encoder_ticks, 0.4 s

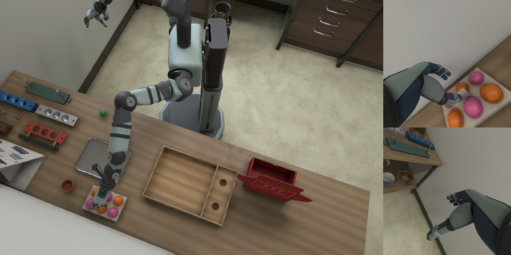R joints 144 40 53 104 62 -7 -29, 538 -221 199, 0 0 -100, 100 1 0, 81, tips 13 -10 103, 18 89 104, 3 90 105, -11 90 102. L joints 124 24 -69 79 -32 2 46, 436 709 100, 24 6 -97, -35 -93 -15, 49, tips 12 -8 105, 20 -70 106, 5 -70 105, -8 -34 55. Torso joints 610. Base. Camera 46 899 1354, -2 -40 -92, -100 1 2
3691,2503,2654,3228,2752,1967,1717,81,13,-10,103,18,89,104,3,90,105,-11,90,102,3464,2327,1265,2941,1684,2069,2573,49,12,-8,105,20,-70,106,5,-70,105,-8,-34,55,610,0,0,2048

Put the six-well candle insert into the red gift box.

3691,2503,2654,3228,2752,1967,1717,81,13,-10,103,18,89,104,3,90,105,-11,90,102,3442,2333,1285,2944,1702,2086,2580,32,12,-18,105,20,-60,106,5,-59,105,-8,-34,55,610,0,0,2048
